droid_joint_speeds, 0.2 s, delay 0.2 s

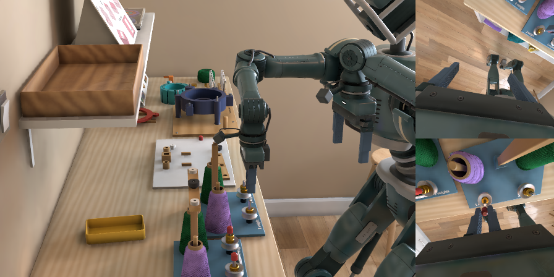R joints 95 4 -98 81 -84 83 -93, 452 51 115, 0 -1 -100, -20 -98 0, 14. L joints 127 71 -92 125 -61 109 -121, 307 286 301, 0 0 -100, 0 -100 0, 110. Torso joints 338. Base. Camera 964 1445 830, -25 -90 -36, -96 27 0

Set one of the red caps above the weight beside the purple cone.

[0.00, 0.01, 0.00, 0.00, 0.00, 0.00, 0.00, 0.93, 0.00, 0.00, 0.00, 0.00, 0.00, 0.00, 0.00, 0.00, 0.000, 0.000, 0.000, 0.00]
